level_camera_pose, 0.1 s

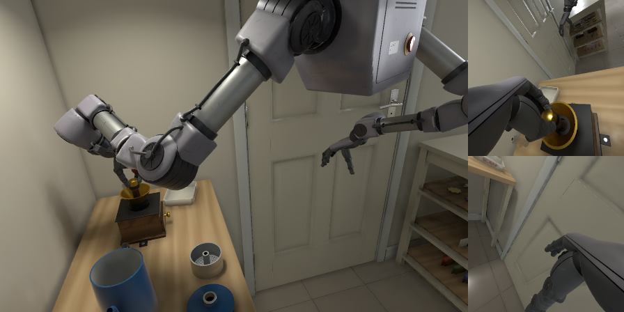R 378 509 970, 0 100 0, -69 0 72, 96, tips 15 -12 123, 26 105 124, 5 106 125, -16 106 122, -40 102 103. L -333 378 720, 0 100 0, -63 0 -78, 19, tips 15 -29 124, 22 -63 126, 5 -62 125, -12 -41 58, -27 -38 53. Base. Camera 1360, -3 41 91, 100 7 0
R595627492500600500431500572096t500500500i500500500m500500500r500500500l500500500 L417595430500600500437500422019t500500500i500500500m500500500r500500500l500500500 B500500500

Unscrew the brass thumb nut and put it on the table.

R594627492 L416594430500600500439500421004t504464484i498523491m500519491r500499499l500500499
